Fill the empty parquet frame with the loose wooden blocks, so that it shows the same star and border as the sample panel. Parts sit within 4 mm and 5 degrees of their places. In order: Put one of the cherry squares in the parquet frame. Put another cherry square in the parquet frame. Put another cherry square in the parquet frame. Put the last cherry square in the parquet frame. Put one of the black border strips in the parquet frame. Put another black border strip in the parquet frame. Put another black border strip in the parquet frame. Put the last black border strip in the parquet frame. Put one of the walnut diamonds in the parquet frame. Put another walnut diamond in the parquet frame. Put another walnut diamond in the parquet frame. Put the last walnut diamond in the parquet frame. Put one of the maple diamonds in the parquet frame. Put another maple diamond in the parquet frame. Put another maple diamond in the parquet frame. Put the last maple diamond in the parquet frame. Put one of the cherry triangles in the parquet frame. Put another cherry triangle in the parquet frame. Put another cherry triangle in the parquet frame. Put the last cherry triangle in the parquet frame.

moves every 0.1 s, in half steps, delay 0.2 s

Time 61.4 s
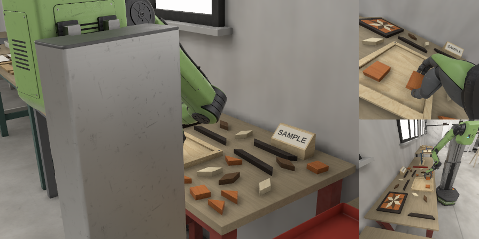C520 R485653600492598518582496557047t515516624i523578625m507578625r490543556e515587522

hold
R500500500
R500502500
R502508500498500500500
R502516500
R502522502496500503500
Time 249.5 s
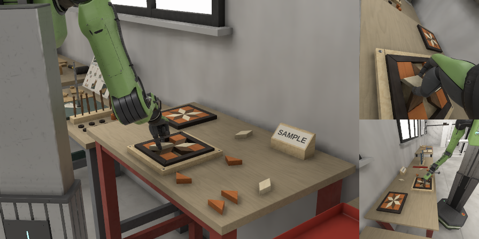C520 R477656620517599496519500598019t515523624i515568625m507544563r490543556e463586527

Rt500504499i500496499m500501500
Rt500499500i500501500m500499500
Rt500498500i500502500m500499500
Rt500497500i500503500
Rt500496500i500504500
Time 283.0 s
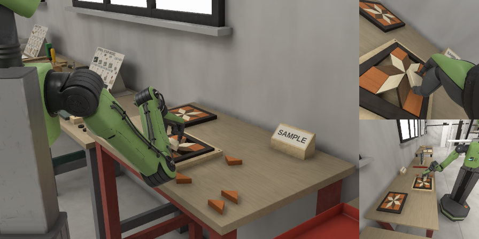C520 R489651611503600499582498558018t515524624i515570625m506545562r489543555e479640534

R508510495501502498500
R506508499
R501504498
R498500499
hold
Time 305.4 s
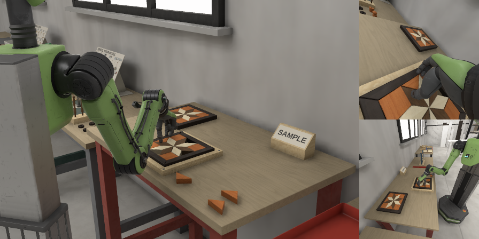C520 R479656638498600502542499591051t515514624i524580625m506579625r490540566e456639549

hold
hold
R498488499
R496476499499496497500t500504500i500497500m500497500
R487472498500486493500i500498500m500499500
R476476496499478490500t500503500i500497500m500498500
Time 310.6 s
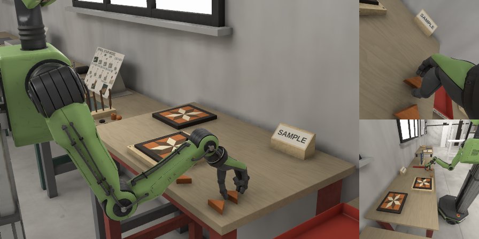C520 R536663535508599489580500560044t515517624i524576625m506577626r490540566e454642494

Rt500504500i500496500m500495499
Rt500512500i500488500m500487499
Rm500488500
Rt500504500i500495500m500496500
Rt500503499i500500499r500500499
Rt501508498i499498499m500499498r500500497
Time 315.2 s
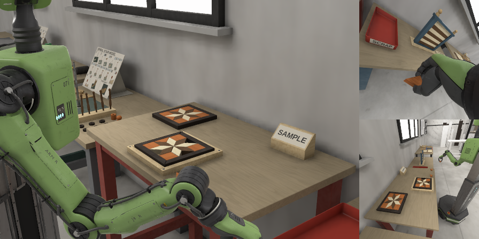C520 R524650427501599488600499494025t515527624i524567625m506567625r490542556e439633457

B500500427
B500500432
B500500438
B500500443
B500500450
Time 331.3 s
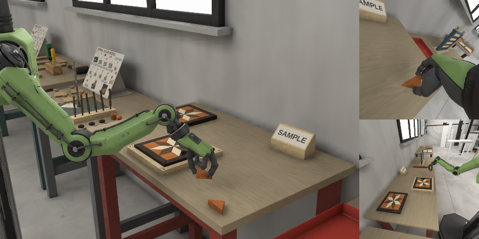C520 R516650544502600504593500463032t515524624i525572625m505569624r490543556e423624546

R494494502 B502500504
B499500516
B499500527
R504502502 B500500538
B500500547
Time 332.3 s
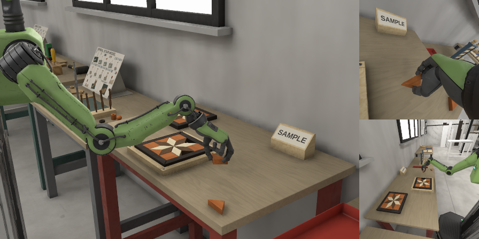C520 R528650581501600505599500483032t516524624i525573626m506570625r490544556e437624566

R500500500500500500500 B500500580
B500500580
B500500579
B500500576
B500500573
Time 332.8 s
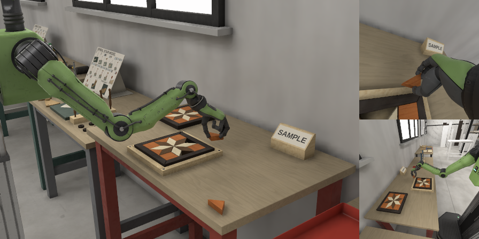C520 R527650634500600505599500513032t516524624i525573626m506570625r490544556e443624594

B500500568
Rt500509498 B500500561
B500500553
B500500543
R500500498 B500500534
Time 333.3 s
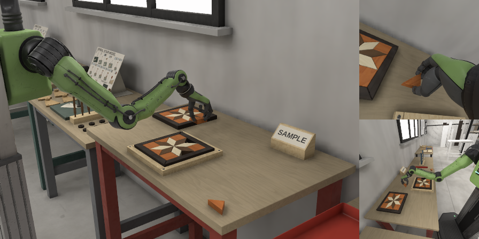C520 R513650679498600505593500537032t516524624i525573626m506570625r490544556e443624617

B500500524
B500500514
R500500498
hold
hold
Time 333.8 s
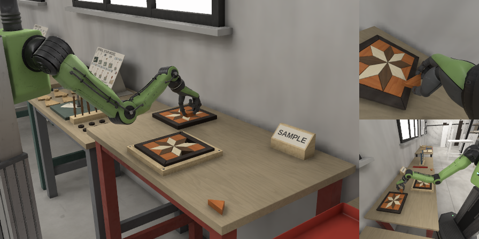C520 R504650694498600504589500546032t516524624i525573626m506570625r490544556e441624624

hold
hold
R501490488502506500500
R502480469502512500500
R504480445504522501500
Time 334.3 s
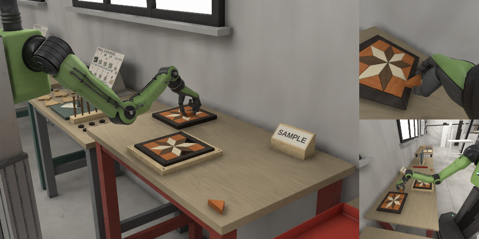C520 R505649693498600505590500544032t515524624i525573626m506570625r490544556e441624623

R505484423503530503500
R504492410501534502500
R503498406500536502500
R501500405498536501500
R499500407498536501500
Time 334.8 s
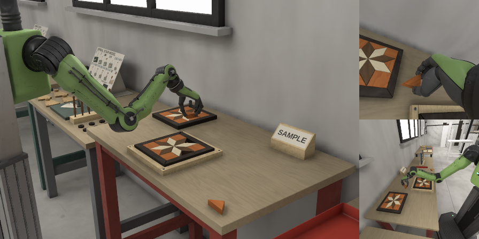C520 R506646673499600507598500519032t515524624i525573626m506570625r490544556e444628608

R497500408496536499500
R497502408496536499500
R497504408494536499500
R496508412494534499500
R494516418495534497500
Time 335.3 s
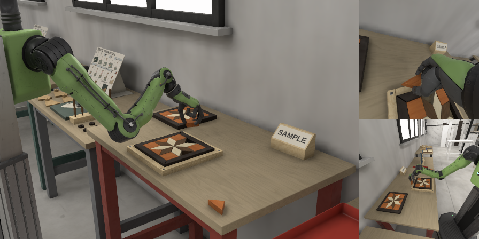C520 R506646648502600505599499485032t515524624i525573626m506570625r490544556e446628590

R494522428496532499500
R495524447498526500500
R495522470500518500500
R498514485
R499504496
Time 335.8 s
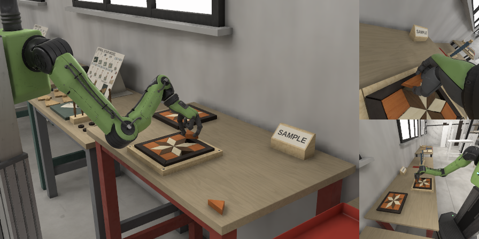C520 R504652631504600502592497460032t515524624i525573626m506570625r490544556e446627578

Rt499509498
hold
hold
R498504501500498502500
R496506501
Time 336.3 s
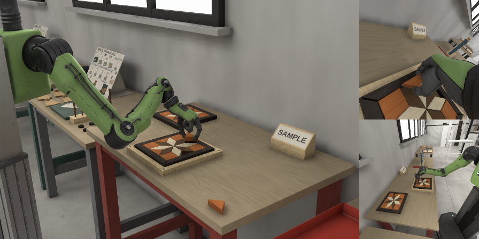C520 R504652631504600502591497459032t514524624i525573626m506570625r490544556e446627577

R496510501500498500500
R498510500500498500500
R500510500
R500510500
R500506500500500500500
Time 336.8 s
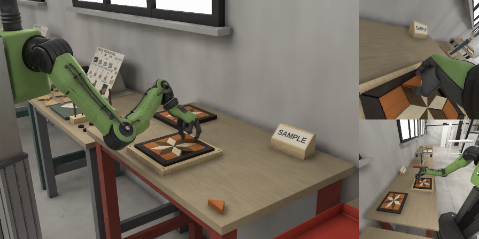C520 R504655631503600502592498461032t514524624i525573626m506570625r490544556e445628577

hold
Rt501508499
hold
R500500502t501506499i498493498m501498499
Rt500502500i499498500m500499500
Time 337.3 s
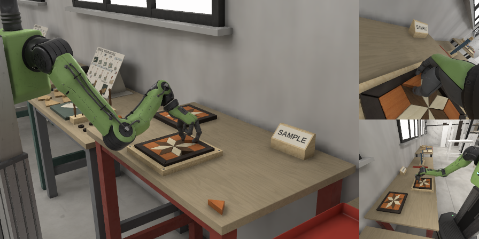C520 R504656631503600502592498461032t515524624i525572626m506569625r490544556e444628576

Rt499500500i500501500m500501500
Rt500498499i500503500m500503500
Rt500497500i500503500m500504500
Rt500496500i499504500m500505500
Rt500492500i499508499m501511500r500498504
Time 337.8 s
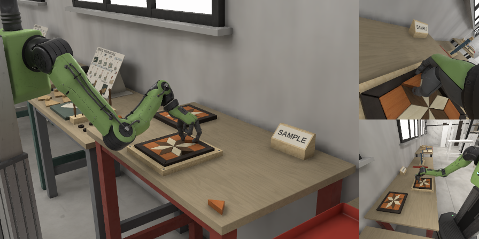C520 R504656631503600502592498461037t515521624i525576626m505572625r490544556e444628577

Rt500492500i499505499m501508500r500497506
Ri499503500r500497507
Rr500499505
Rr500500504
Ri500499500
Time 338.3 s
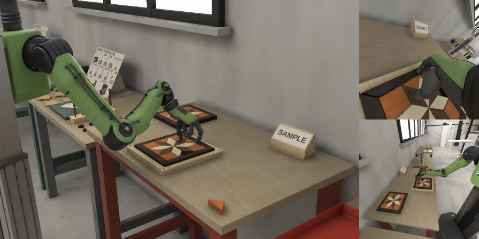C520 R504656631503600502592498461054t514513624i524582625m506581625r490540563e444628577

hold
Rr500500501
hold
R500498500
R502486499498502500500
R507472496499506498500t501498500i500502500m500502500
R525466484497516497500
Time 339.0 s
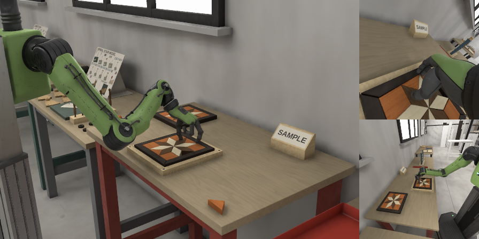C520 R504655631503600501592498461054t514512624i524581625m506581625r490540566e445628577

R541470469496528499500
R554478460494534500500t500499500
R561488454493534502500
R563494446493534502500
R560494441496536501500
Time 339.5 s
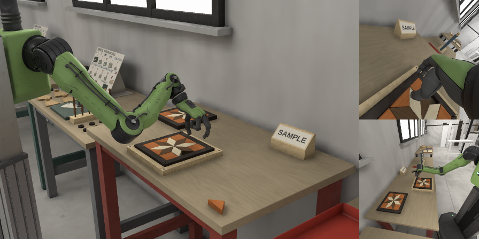C520 R515648623503600497580496440058t515510624i524583625m506583625r490540566e453621580

R559492439496536499500
R558490436498534500500
R556488436498534500500
R554488433500534498500
R552488433503534497500
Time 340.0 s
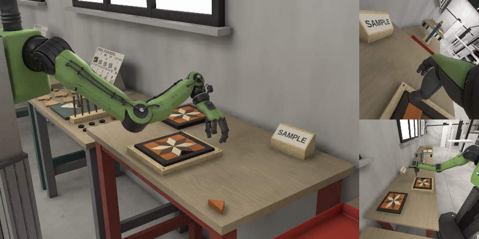C520 R532646606500600493556495417058t515510624i524583625m506583625r490540566e461612583

R549488428503534497500
R544486426505534497500
R537486427505532497500
R527488441505524497500
R519492459503514497500
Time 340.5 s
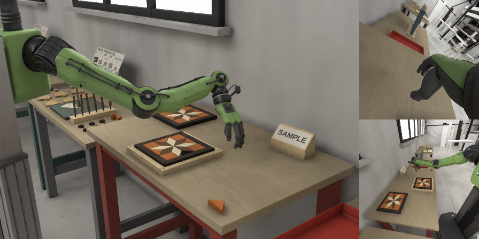C520 R545643588500600497527498404058t515510624i524583625m506583625r490540566e469601585

R509494480500508498500
hold
R498500501500500500500
hold
hold
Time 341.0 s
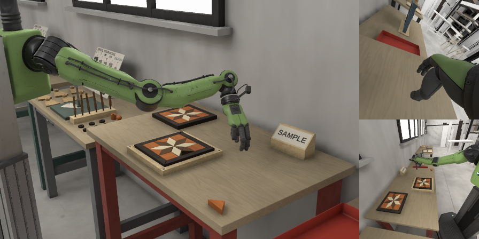C520 R547642582501600499520499402058t515510624i524583625m506583625r490540566e470597585

R500500500
B496500503
B484500512
B468499523
R495496497 B455499533
R493494496 B448498536
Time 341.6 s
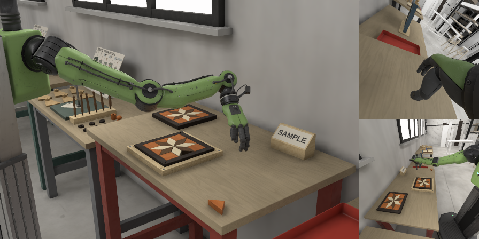C520 R546642584501600499522499403058t515510624i524583625m506583625r490540566e467597584

B449498536
B457499531
B471499520
B488500508
R503502503 B499500492
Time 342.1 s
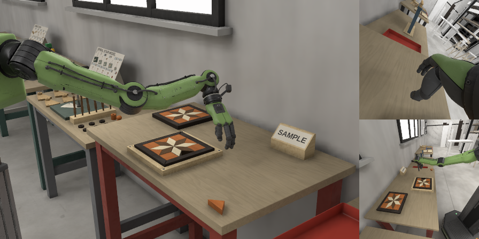C520 R533641586501600500534499406058t515510624i524583625m506583625r490540566e456597578

B502500473
R501500498 B501500456
R499498491 B500500444
R499498491 B500500437
B500500434
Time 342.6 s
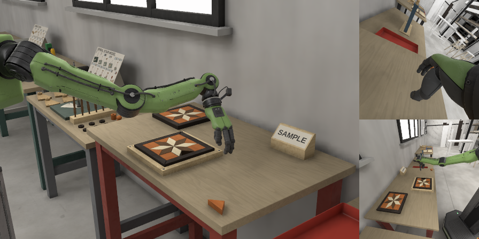C520 R533642569501600499526499404058t515510624i524583625m506583625r490540566e455597564

B500500438
B500500447
B500500461
B500500477
R500498506
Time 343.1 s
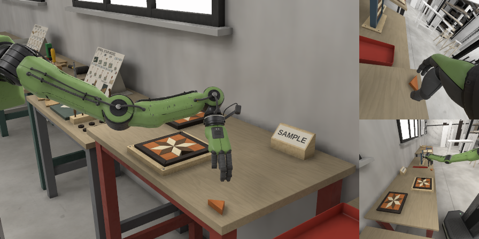C520 R526642524501600499504499400058t515510624i524583625m506583625r490540566e450597538

hold
R500500504
hold
hold
hold
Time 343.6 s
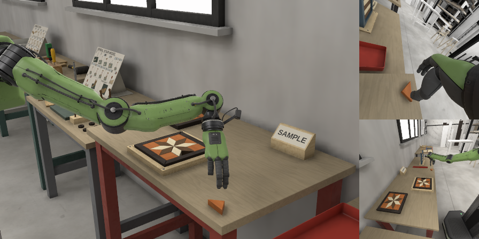C520 R525642520501600499502499400058t515510624i524583625m506583625r490540566e450597537

hold
R500504500
R500516500e500516500
R500532500e500534500
R500542502e500544500
R500540500e500542500
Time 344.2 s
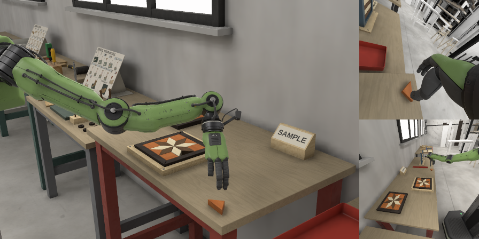C520 R525644520501600499502499400058t515510624i524583625m506583625r490540566e450601537

R500530500e500532500
hold
hold
hold
hold
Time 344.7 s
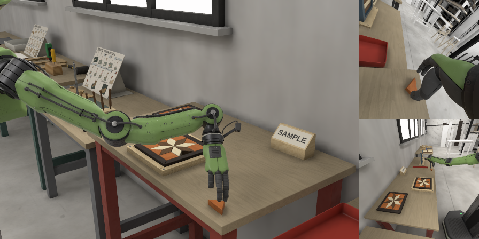C520 R525652520501600499502499400058t515510624i524583625m506583625r490540566e450607537

hold
R498514500
R498526500
R500536500
R500540500500500498500
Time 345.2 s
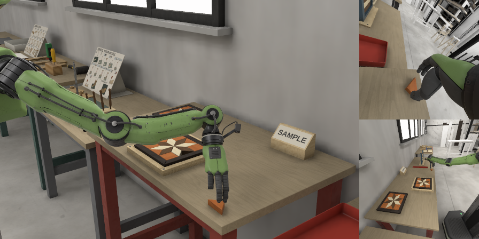C520 R525655520501600499502499400058t515510624i524583625m506583625r490540566e449608537

R500536500
R500526500
R500514500502500500500
R500504500
hold
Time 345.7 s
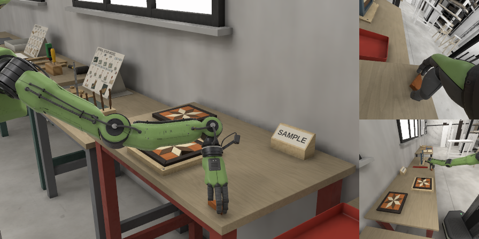C520 R525663519502600500502500400058t515510624i524583625m506583625r490540566e449610539

Rt500505500i500496500m500496500
Rt500513500i500488500m500488500
Ri500488500
Rt500511500i500489500m500489500
Rt500500499i500501500m500501500
Rt500505499i499501499m500500499r500500498
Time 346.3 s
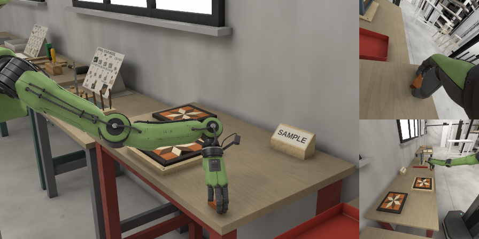C520 R525663519502600500502500400039t515520624i524573626m506574625r490540566e449610539

Rt501510498i499499499m500498498r500500497
Rt500509499i499497499
Rt500510498i499493499m500493498r500500497
Rm500492498r500500497
hold
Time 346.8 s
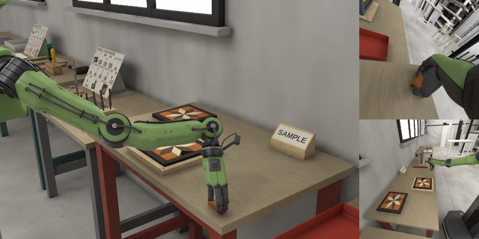C520 R525663519502600500502500400036t515522624i524573625m506574625r490540563e449610539

Rr500500497
Rt501510499m501493499
R500498500
R500486500498500500500r500501498
R500470502
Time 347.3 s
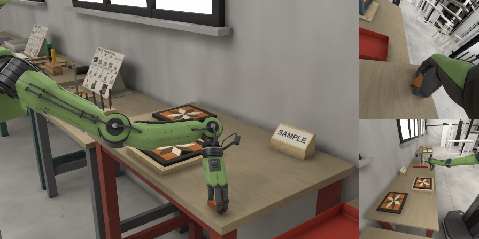C520 R525663519502600500502500400035t515522624i524570625m506573625r490541559e449610539

R501454514498492502500
R502444528498480506500r500501498
R499448544496472506500
R498460560498468506500
R495474570500466506500
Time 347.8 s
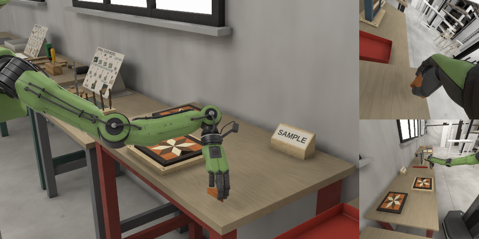C520 R525651525499600497515498401035t515522624i524570625m506573625r490542556e448610537

R495482576500464504500
R491488578500464504500
R489492577502464504500
R487496577502464504500
R487498575502464502500
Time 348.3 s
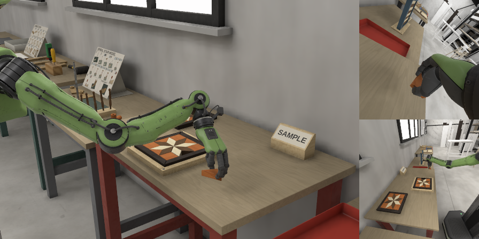C520 R523646545496600496546498411035t515522624i524570625m506573625r490542556e446615540

R485498575502464500500
R481500573502464500500
R479502573502464502500
R479500573502464502500t500511498r500501500
R479502573502464500500
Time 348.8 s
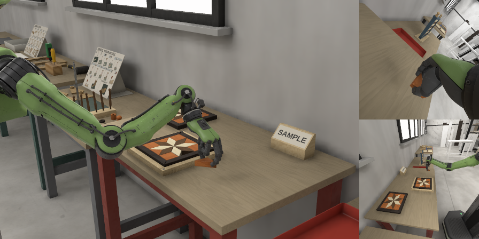C520 R518646564496600495573500432035t515522624i524570625m506573625r490542556e442622544

R477502575502464498500
R475502575502464498500
R473502574502464500500
R471502576502466500500
R469502576504466498500
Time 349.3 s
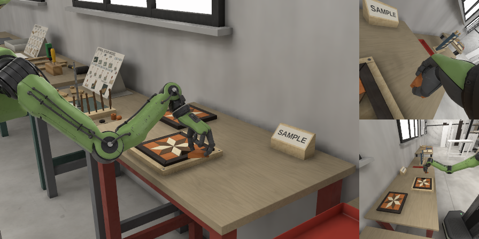C520 R511647584498600496592500460035t515522624i524570625m506573625r490543556e438628550

R469506572502464498500
R469510568502464498500
R472518564500466498500
R474524556500468498500
R479524541498474498500
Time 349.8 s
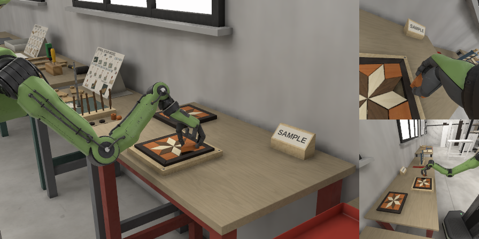C520 R503649602501600497600499492035t515522624i524570625m506573625r490543556e432635557

R486520525498484498500
R493512512500492500500
hold
hold
hold
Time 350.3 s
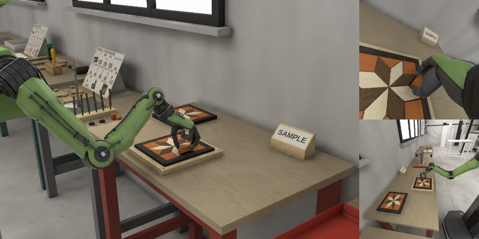C520 R500653608502600496600498506035t515522624i524570625m506573625r490543556e429638559

R502502500
R502504500502502498500
R502508500
R502508500
R502508500
R500510500500500500500
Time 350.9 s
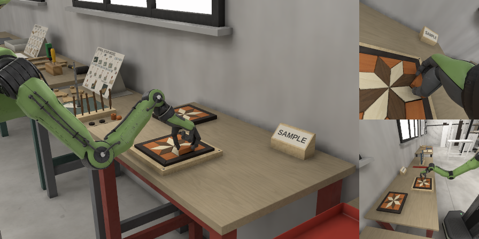C520 R500655608503600498600497505035t515522624i524570625m506573625r490543556e428638558

R498508500
hold
hold
Rt501508498i499498500m500494498
Rt500503500i500499500m500498500
Rt500499500i500501500m500501500
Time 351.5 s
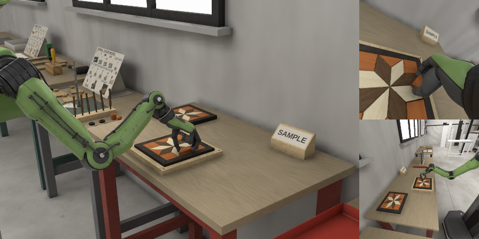C520 R500656608503600498600497505035t515522624i524571625m506573625r490543556e428639558

Rt500498500i500502500m500502500
Rt500497500i500504500m500503500
Rt500496500i500505500m500504500
Rt500494500i499507500m501506500r500498504
Rm501504500r500499505
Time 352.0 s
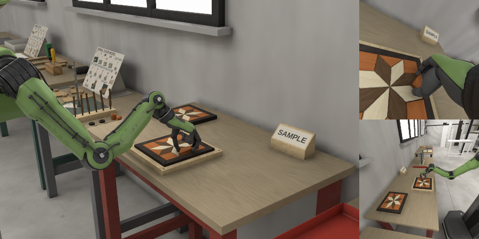C520 R500656608503600498600497506041t515519624i524574625m505576625r490543556e428639558

Rt500497500i500503500m501501500r500499505
Rr500499506
hold
Rr500499504
hold
